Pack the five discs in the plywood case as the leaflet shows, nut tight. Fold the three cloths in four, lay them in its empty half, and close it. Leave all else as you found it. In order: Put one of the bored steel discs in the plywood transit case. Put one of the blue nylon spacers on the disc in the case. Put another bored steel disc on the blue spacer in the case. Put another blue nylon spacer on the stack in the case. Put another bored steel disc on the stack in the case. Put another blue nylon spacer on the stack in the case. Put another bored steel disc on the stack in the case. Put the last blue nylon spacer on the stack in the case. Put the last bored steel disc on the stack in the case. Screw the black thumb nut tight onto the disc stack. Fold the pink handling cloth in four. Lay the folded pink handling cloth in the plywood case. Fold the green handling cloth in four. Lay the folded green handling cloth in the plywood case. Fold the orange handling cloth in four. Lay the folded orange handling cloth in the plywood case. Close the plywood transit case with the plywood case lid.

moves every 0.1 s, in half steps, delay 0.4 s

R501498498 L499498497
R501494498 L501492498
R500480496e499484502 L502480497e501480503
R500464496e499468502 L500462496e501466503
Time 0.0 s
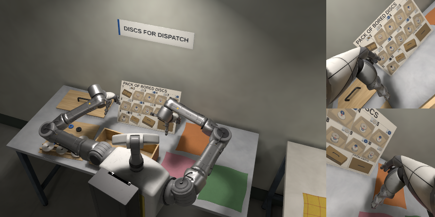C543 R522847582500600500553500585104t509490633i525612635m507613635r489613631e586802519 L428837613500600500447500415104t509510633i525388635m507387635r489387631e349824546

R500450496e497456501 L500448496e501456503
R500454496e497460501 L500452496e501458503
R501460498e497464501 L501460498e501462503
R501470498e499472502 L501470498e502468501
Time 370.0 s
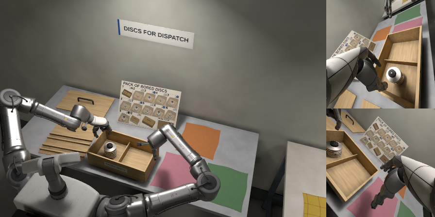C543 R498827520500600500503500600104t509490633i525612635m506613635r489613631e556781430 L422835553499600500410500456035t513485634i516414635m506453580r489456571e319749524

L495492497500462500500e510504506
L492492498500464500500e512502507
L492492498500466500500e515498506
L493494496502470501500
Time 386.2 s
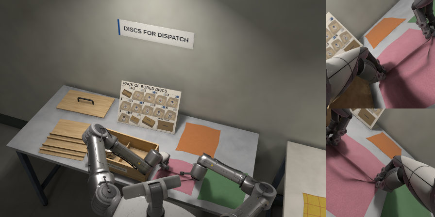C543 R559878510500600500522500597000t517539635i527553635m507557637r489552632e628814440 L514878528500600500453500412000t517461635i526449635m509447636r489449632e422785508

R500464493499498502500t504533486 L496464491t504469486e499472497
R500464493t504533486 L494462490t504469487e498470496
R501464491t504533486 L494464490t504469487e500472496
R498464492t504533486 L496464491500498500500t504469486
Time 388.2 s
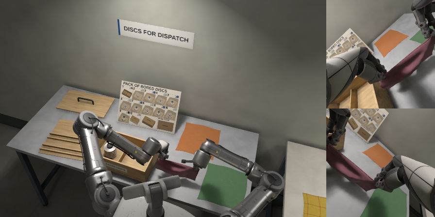C543 R557846505500600500519500598000t517539635i527553635m508557637r489552632e631795442 L511846521500600500455501410000t517460635i526448635m509446636r489449632e416762503

Rt504532486 Lt504469486
Rt504533486 Lt504469486
Rt504533486 Lt504469486
Rt504532486 Lt504469486
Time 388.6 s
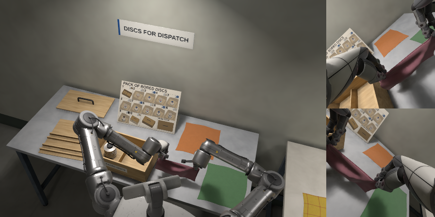C543 R557846505500600499519501598000t517539635i527553635m508557637r489552632e631795442 L511846521500600500455500410000t517460635i526448635m509446636r489449632e416762503

Rt504532486 Lt504469486
Rt504532486 Lt504469486
Rt504533486 Lt504469486
Rt504533486 Lt504469486
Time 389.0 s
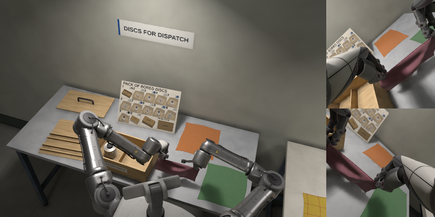C543 R557846505500600499519501598000t517539635i527553635m508557637r489552632e631795442 L511846521500600500455500410000t517460635i526448635m509446636r489449632e416762503

Rt504532486 Lt504469486
Rt504532486 Lt504469486
Rt504532486 Lt504469486
Rt504533486 Lt504469486
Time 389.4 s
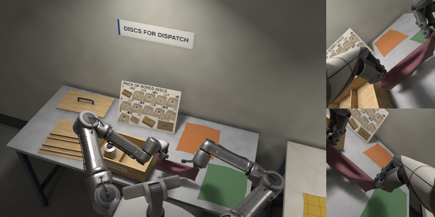C543 R557846505500600499519501598000t517539635i527553635m508557637r489552632e631795442 L511846521500600500455500410000t517460635i526448635m509446636r489449632e416762503

Rt504533486 Lt504469486
Rt504532486 Lt504469486
R503502499t504532486 L500502500t504469486
R503506502t504532486 L501506503497502501500t504469486
R505512507497500501500t504533486 L503510506496502502500t504469486
R507518511495500501500t504533486 L506518513495500504500t504469486
R508524514495500501500t504532486 L509524517494500503500t504469486
R509526517493500500500t504532486e494524503 L510526519494502503500t504469486
R508526518492500502500t504533486e494524503 L510526519493502505500t504469486
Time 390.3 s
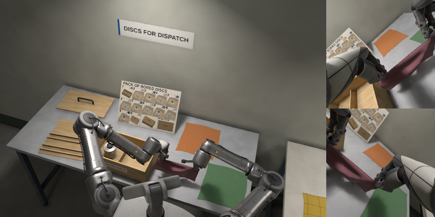C543 R558847506500600499519501598000t517539635i527553635m508557637r489552632e631796442 L511847522500600499455499411000t517460635i526448635m509446636r489449632e417762503

R508526518492500502500t504533486 L509524521493500505500t504469487
R509524521492500502500t504533486 L509524524494500503500t504469487
R509524524492500502500t504533486 L509524524494500503500t504469487
R509524524492500502500t504533486 L509522524493500505500t504469486
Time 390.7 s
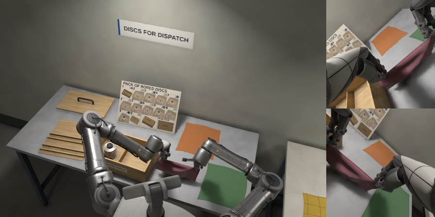C543 R559853510499600493519507598000t517539635i527553635m508557637r489552632e630800443 L513852526497600494454493411000t517460635i526449635m509446636r489449632e421764505

R510522522493500500500t504533486 L511522525493500505500t504469486
R510522522493498500500t504533486 L511520525494500503500t504469486e530504508
R509522524492498502500t504533486 L509522524494500503500t504469486
R511522525492500502500t504533486 L509520524494500503500t504469487
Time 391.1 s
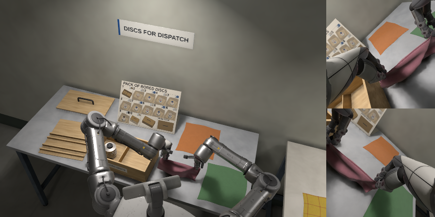C543 R561858515497599486519514597000t517539635i527553635m508557637r489552632e628802444 L515858531494599488455486412000t517460635i526449635m509446636r489449632e425766507

R509522524492502502500t504533486 L509522524493500505500t504469487
R509522524495500501500t504533486 L508522526493500505500t504469487
R509522524495500501500t504533486 L509522524494500503500t504469487
R510522522492500502500t504533486 L509520524494500503500t504469486
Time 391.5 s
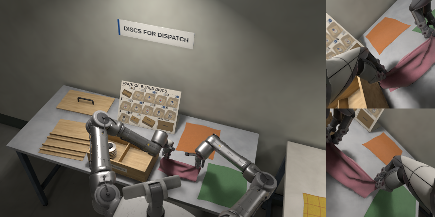C543 R563863520496598480518520596000t517539635i527553635m508557637r489552632e625804447 L517863537491598482455480413000t517460635i526448635m509446636r489449632e431767508

R509522524492500502500t504533486 L509520524494500503500t504469486
R509522524493500500500t504533486 L509520524495500504500t504469487
R508522523493500500500t504533486 L509522524494500506500t504469487
R510520522492500502500t504533486 L509522524493500505500t504469487
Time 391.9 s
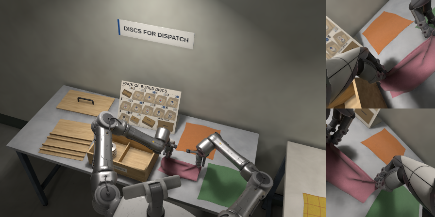C543 R565868525495596474518526595000t517539635i527553635m508557637r489552632e622806449 L519868542488596476456473414000t517460635i526448635m509446637r489449632e437769510

R509520524492500502500t504533486 L509520524493500505500t504469487e542520503
R509518524493500500500t504533486 L509518524494500503500t504469486e542522503
R508518523492500502500t504533486 L509516524494500503500t504469486e540524502
R510514519492500502500t504533486 L509516521494500503500t504469486
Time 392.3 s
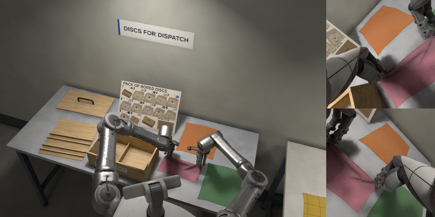C543 R566873531494594468518533593000t517539635i527553635m508557637r489552632e617808453 L521873548485594470457467416000t517460635i526448635m509446637r489449632e444773511

R508510514t504533486 L507510516495500504500t504469487
R502506508498500499500t504533486 L505506507t504469487
R502502501t504533486 Lt504469487
R499498497500500500500t504533486 L499498497500500500500t504469487
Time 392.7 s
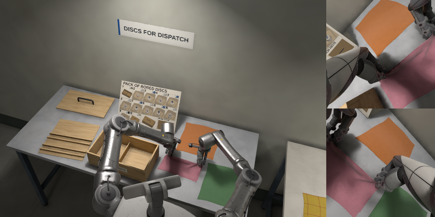C543 R568877536492592461517540590000t517539635i527553635m508557637r489552632e611810456 L523877553482592465458461418000t517460635i526448635m509446637r489449632e452777511

R499498497t504533486 Lt504469486
Rt504533486 Lt504469486i494516493
Rt504533486 Lt504469486
Rt504533486 Lt504469486
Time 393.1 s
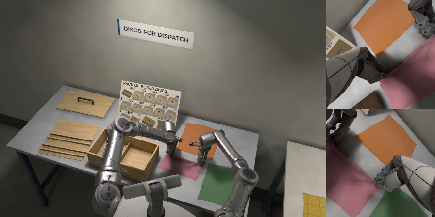C543 R569878537492591460517541590000t517539635i527553635m508557637r489552632e609810457 L524878554481591463458459419000t517460635i526448635m509446637r489449632e454778511

Rt504533486 L497500498t504469486
Rt504533486 Lt504469486
Rt504533486 Lt504469486
Rt504533486 Lt504469486
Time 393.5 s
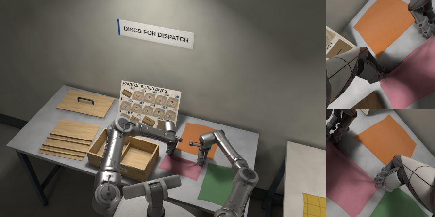C543 R569878537492591460517541590000t517539635i527553635m508557637r489552632e609810457 L524878554481591463458459419000t517460635i525449635m509446637r489449632e454779511

Rt504533486 Lt504469486
Rt504532486 Lt504469486
Rt503525490i495490496m499493496r500504500 L499496497t502477490i497509496m497506496r500495500
Rt500505497i498506500m499508499r500511500 L501494498503500499500t500496497i499491501m499491499r500481502
R499496497t498487499i499522500m499523501r500523501 L500494500t497514499i501478501m499480499r500474500
Rt497482499i500523500m499518499r500522500 Lt497519500i501477500m499481500r500479500
R500494500t497481500i499518499m500514498 L500494500t497519501i499482499m499486500r500489498
R502494501t499492500i499508499m500504498r500507499 L502494501t499508500m499492500r500496499
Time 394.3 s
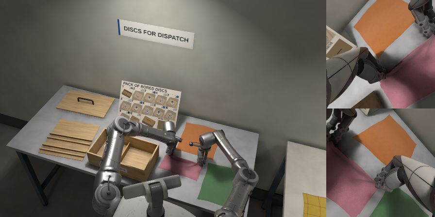C543 R569878537492591460517541590000t517539635i526554636m507557637r489554632e609810457 L524878554481591463458459419000t517460635i526447635m507446636r489446632e453778511

R501492503i500503500m500502500 L501492503i499497500
R501492503 L502492501
R501488503503500499500 L502488501
R500484500 L502486501503500499500
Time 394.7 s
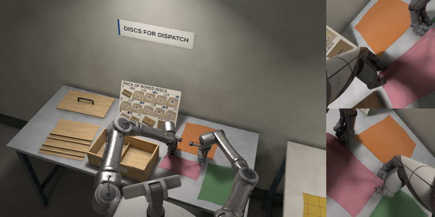C543 R569877538492591460517541590039t514523634i525577635m507578635r489578632e609809458 L524877555482592464458460418037t514477634i525423635m506425635r489422631e454778511

R503478499508500498500 L500478500508500498500t500499500
R505472496513500498500 L499472497510502494500
R509464489515498497500 L500464496514506492500
R512458484518496497500 L502458489517510491500
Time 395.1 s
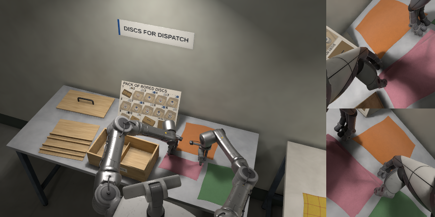C543 R569876539492592461517540590041t514522634i525579636m507579635r489580631e609808458 L524875556482592464458460418041t514478634i525421635m506421635r489421631e454777511

R520454477518496497500 L502456485515512490500e472470496
R526456471518496497500 L504456481515512490500
R528460468515494497500e545494461 L504460481513514489500
R527466469513494498500 L502466480512514491500
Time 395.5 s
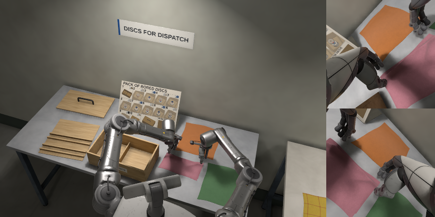C543 R571870538494595470517531594041t514522634i525579636m507579635r489580631e616805454 L525870556484595473454469417040t514477634i525421635m506421635r489421631e448772511

R518480480507498500500 L501480487507510495500
R507492492 L500492493
R501498498500500500500 L498500499498500499500
L498500499
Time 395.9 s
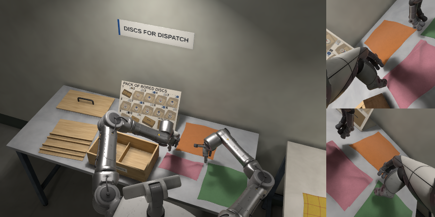C543 R576861533498598482514518597041t514522634i525579636m507579635r489580631e627802445 L526861553489598485444482419040t514477634i525421635m506421635r489421631e441767510

Li500501500m500501500r500501500
L498494496501504498500t500499500r500503500
L496492500501510498500t501491499i499506499m500503499
L493488500500518496500t500499500i500502500m500502500r500501500
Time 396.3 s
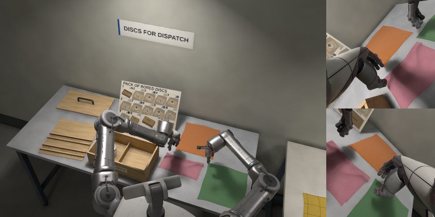C543 R578860532498599485514515598041t514522634i525579636m507579635r489580631e628802444 L526860552490599487442484420040t514477634i525421635m506421635r489421631e440767510

L490482501499526495500t500495499i500503499m500502499
L488480500497530494500t500503501i500499501m500500501
L487478502497530494500i500499500
L487480502498532492500
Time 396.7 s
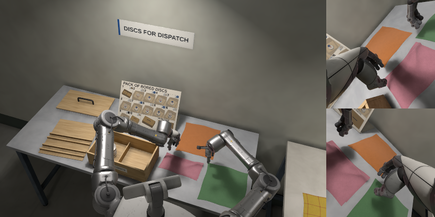C543 R578860531498599485514515598041t514522634i525579636m507579635r489580631e628802444 L526859552491599488438485423032t515473633i525425635m506423635r489423631e438766509

L489478503498532492500
L489480503497532494500m500500499
L488480500497532494500
L488482500499532495500e487524502
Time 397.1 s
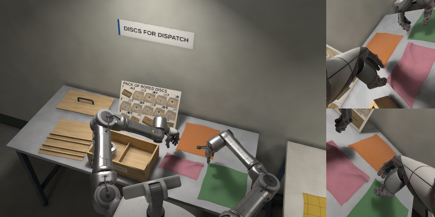C543 R578860532498599485514515598041t514522634i525579636m507579635r489580631e628802444 L523855553493599488422487439035t514475634i525424635m506424636r489423631e433763508

L488484500499534495500e491532504
R499498497 L488490500498534496500e499536506
L490492501498534496500
L491494499499534495500
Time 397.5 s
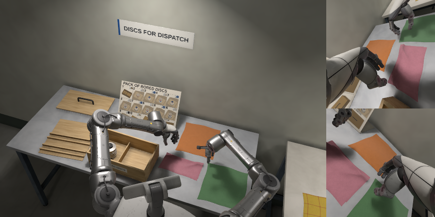C543 R578860532498599485514515598041t514522634i525579636m507579635r489580631e628802444 L521851554496599488409491459035t514475634i525424635m506424635r489423631e430765508

L489494498499534495500
L488494500499532497500
L490494501499532497500
L491494499498534496500
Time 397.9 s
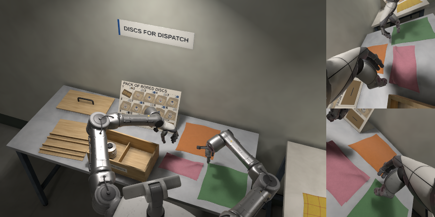C543 R578860532498599485514515598041t514522634i525579636m507579635r489580631e628802444 L519849555496599488402494483035t514475634i525424635m506424635r489423631e428772509

L491496499498534496500
L491496499499532497500
L490494501499528497500e535512507
L494494499498524499500
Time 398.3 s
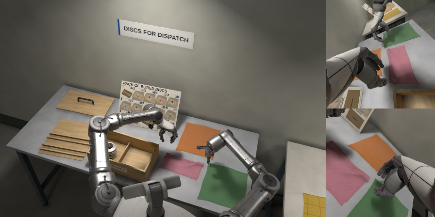C543 R578860531498599485514515598041t514522634i525579636m507579635r489580631e628802444 L517848555497599489400498507035t514475634i525424635m506424635r489423631e430779510

L496494500500518500500
L497498498500510500500
hold
L499498497
